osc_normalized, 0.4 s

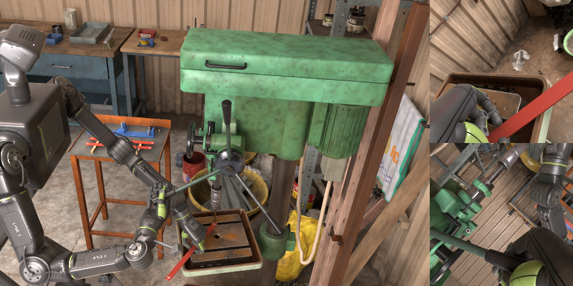R 475 -123 1075, 5 63 78, 18 76 -62, 0, tips 13 56 118, 20 57 125, 5 38 119, -12 44 119, -27 50 109. L 561 -31 695, -2 -1 -100, -85 52 1, 7, tips 17 -31 106, 18 -62 108, 7 -45 63, -10 -42 56, -22 -42 51. Base. Camera 634 -1088 1864, -1 84 -54, 100 4 4

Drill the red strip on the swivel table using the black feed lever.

[0.007, -0.001, -0.024, 0.003, -0.030, -0.005, 1.00, 0.000, 0.000, 0.000, 0.000, 0.000, 0.000, 0.000, 0.000, 0.000, 0.007, -0.003, 0.000, 0.000, 0.000, 0.000, 0.000, 0.000, 0.000, 0.000, 0.000, 0.000, 1.00, 0.000, 0.000, 0.000, 0.000, 0.000, 0.000, 0.000, 0.000, 0.000, 0.000, 0.000, 0.000, 0.000, 0.000, 0.000, 0.000, 0.000, 0.000]
